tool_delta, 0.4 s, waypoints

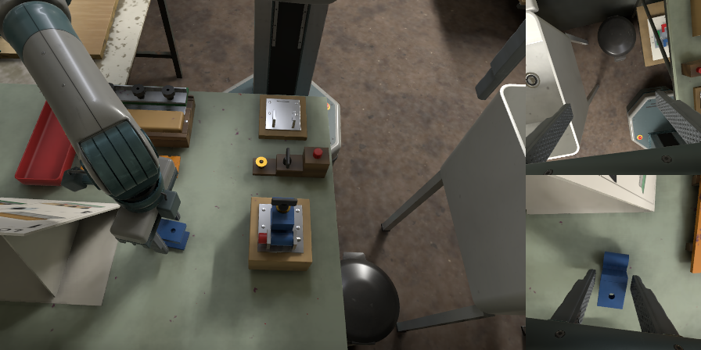R -155 613 211, 0 100 0, 21 0 98, 54. L 394 356 332, 0 100 0, -100 0 9, 128. Base. Camera 1451, 3 88 48, 100 -4 0

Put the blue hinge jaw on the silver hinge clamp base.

R500500505500500500460 L500500500 B500500500
